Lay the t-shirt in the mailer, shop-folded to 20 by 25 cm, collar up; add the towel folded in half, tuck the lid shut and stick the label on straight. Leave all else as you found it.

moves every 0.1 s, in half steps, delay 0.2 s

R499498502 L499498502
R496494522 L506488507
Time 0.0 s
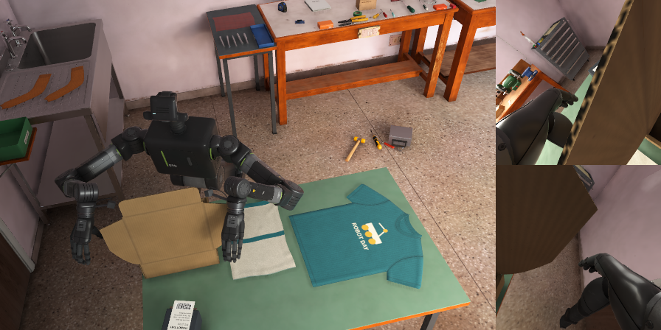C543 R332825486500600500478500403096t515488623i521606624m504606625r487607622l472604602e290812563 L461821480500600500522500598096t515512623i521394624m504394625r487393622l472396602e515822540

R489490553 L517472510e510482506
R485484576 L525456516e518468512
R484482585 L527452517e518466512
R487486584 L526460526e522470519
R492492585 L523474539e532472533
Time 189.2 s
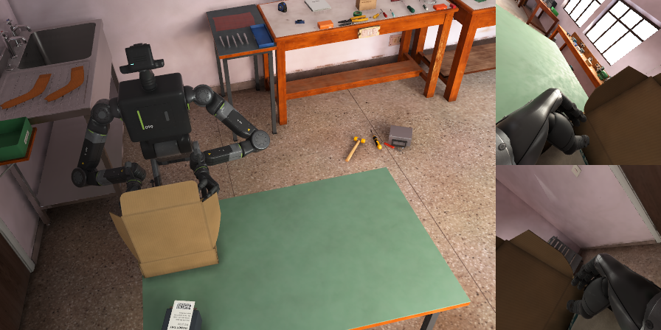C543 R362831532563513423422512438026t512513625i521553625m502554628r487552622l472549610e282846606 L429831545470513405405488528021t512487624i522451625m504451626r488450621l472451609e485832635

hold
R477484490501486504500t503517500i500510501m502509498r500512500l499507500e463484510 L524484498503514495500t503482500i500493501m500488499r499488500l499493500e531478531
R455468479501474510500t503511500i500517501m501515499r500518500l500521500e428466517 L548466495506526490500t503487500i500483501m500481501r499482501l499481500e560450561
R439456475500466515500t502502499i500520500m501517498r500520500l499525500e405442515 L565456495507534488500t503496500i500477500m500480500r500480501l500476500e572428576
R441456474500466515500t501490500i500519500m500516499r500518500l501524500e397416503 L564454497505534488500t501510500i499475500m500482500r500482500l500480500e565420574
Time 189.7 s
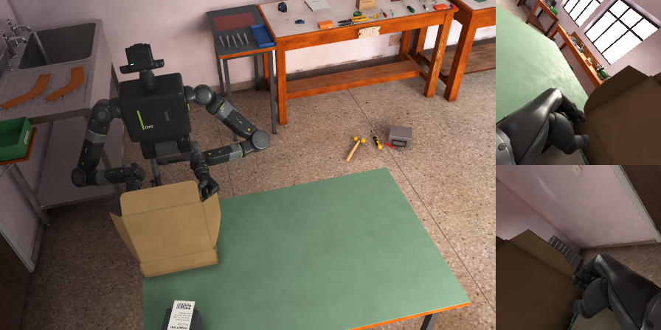C543 R360829530567514427425511434023t514521625i521558625m503559627r487558622l471553610e276843608 L432830544466514407406489533017t513479624i522449626m504444625r487444621l472447609e490828640

R441456472501466512500t500486500i500517500m500516499r501513500l499518500e393394496 L565456495505534488500t501515500i499479499m500484499r500482499l501481500e558414571
R444456469501468512500m500512500r500511500l502511499e403382493 L562456492505534486500t500512500i499487499m500487500r500487500l501489500e548412562
R454460461501468512500l501506499 L554460477507532488500i500494499l501494499e535424538
R468462449501470512500 L548460464505530488500l500496499
R474464441501472512500t500499500 L544462455506530490500
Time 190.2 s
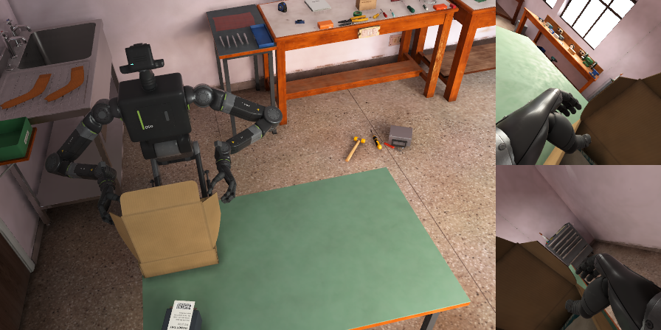C543 R348820525581522446444505417057t515511625i521584626m504582626r488582622l471585610e256824608 L445820543445522420417495556055t515488624i521418626m504418625r487417622l472416610e502811654

R477464438501472512500 L543464453506528490500
R479466444501474512500 L540464456506526490500
R480468449501476510500 L537468461504524491500
R482472457500478508500 L532470466504522491500
R484476463500482506500 L528476472502518493500
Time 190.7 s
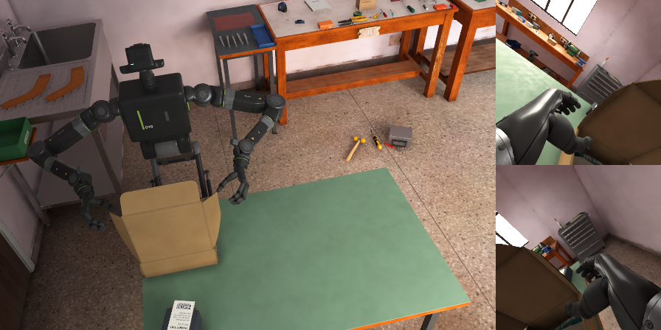C543 R341811511590532470468500405061t515509624i521585626m504585626r487585622l472587609e248801601 L456811533428532439435499576061t515491624i521416626m504415625r487415622l472412609e507794652

R485478469502486506500 L524478475502516493500
R488480470502486508500 L523480477503514495500
R496482464500484508500 L518478468502516493500
R510484454500482508500e529486455 L508484452504518493500
R520486445500480508500e541500445 L500486440504520493500
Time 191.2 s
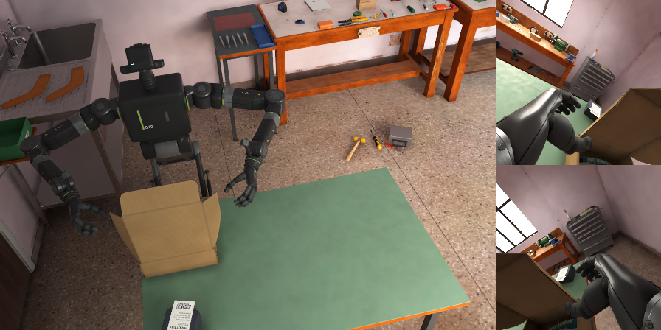C543 R337806502591538483482499402061t515509624i521585626m504585626r487585622l472587609e249791595 L463806526422538451447501585061t515491624i521416626m504415625r487415622l472412609e507787645

R524486442500478508500 L498488438504522493500
R524488444500478508500 L498488438502522491500
R525488446500480508500 L497488441502520491500
R528488459500484506500 L491488451502516493500
R533492475499490504500 L482490463
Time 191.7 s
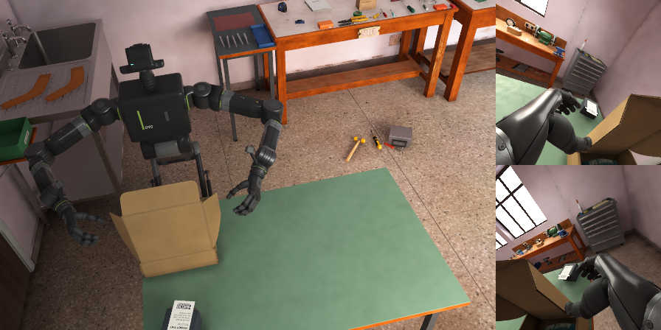C543 R342803490590543498498499400061t515509624i521585626m504585626r487585622l472587609e259792583 L463803513417544465462501592061t515491624i521416626m504415625r487415622l472412609e503791630

R534496487 L474496474499504498500
R533496491498498501500 L471498479499502498500
R534496489500498500500 L471498479
R536498488501498502500 L470498475502502499500
R527500491 L478498481500502500500
